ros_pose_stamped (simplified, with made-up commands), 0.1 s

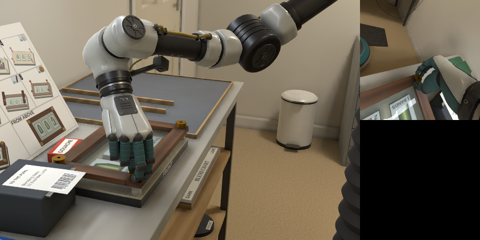R 530 -409 69, -1 0 -100, 45 89 0, 21, tips 15 28 125, 24 64 126, 6 64 125, -10 40 66, -22 39 60. Base. Camera 1056 69 434, -76 -55 -35, -60 80 3
pose: {position: {x: 0.5300, y: -0.4093, z: 0.0691}, orientation: {x: -0.231, y: -0.973, z: 0.000, w: 0.004}}
gripper: {position: 0.0207}
thumb: {thumb_x: 0.0147, thumb_y: 0.0279, thumb_z: 0.1246}
index: {index_x: 0.0237, index_y: 0.0635, index_z: 0.1259}
middle: {middle_x: 0.0063, middle_y: 0.0638, middle_z: 0.1253}
ring: {ring_x: -0.0098, ring_y: 0.0402, ring_z: 0.0660}
little: {little_x: -0.0215, little_y: 0.0391, little_z: 0.0595}
base: {forward: 0.0000, left: 0.0000, turn_left: 0.000}

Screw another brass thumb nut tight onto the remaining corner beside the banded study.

pose: {position: {x: 0.5311, y: -0.4090, z: 0.0689}, orientation: {x: -0.311, y: -0.950, z: 0.000, w: 0.000}}
gripper: {position: 0.0050}
thumb: {thumb_x: 0.0167, thumb_y: 0.0449, thumb_z: 0.1196}
index: {index_x: 0.0227, index_y: 0.0555, index_z: 0.1230}
middle: {middle_x: 0.0063, middle_y: 0.0578, middle_z: 0.1223}
ring: {ring_x: -0.0098, ring_y: 0.0403, ring_z: 0.0658}
little: {little_x: -0.0215, little_y: 0.0391, little_z: 0.0585}
base: {forward: -0.0002, left: -0.0001, turn_left: 0.000}
